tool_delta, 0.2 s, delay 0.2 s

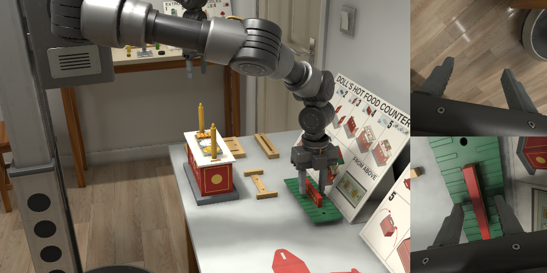R 262 640 1030, 0 100 0, 98 0 19, 45. L -52 510 1705, 0 100 0, -65 0 -76, 68. Base. Camera 691, -2 42 91, 100 4 0

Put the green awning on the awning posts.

R500500510500500500500 L500500500 B500500500
